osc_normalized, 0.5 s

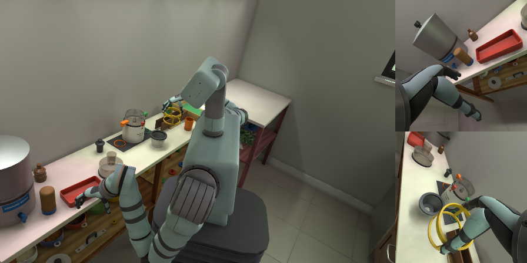R 276 -570 176, 2 1 -100, 96 27 2, 81, tips 13 -13 102, 18 91 104, 3 89 106. L 379 140 125, 0 0 -100, -100 0 0, 81, tips 13 10 103, 18 -89 104, 3 -89 105. Base. Camera 75 776 883, 3 -86 -50, -97 -14 19

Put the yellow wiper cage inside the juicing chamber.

[0.495, 0.223, 0.403, -0.009, 0.000, 0.416, -0.88, 0.000, 0.000, 0.000, 0.000, 0.000, 0.000, 0.000, 0.000, 0.000, 0.000, 0.000, 0.000, 0.000, 0.000, 0.000, -1.00, 0.000, 0.000, 0.000, 0.000, 0.000, 0.000, 0.000, 0.000, 0.000, 0.000, 0.000, 0.000]
